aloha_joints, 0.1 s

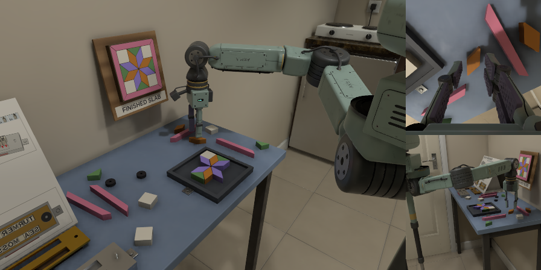R joints 46 102 -88 95 -78 91 -20, 755 20 53, 0 0 -100, 94 -35 0, 36. Torso joints 549. Base. Camera 71 487 486, 71 -51 -48, -58 -82 2
[0.809, 1.788, -1.536, 1.666, -1.356, 1.585, -0.350, 0.30, 0.549, 0.000, 0.000, 0.000]

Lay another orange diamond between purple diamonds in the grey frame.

[0.808, 1.780, -1.544, 1.671, -1.365, 1.575, -0.347, 0.30, 0.549, 0.000, 0.000, 0.000]
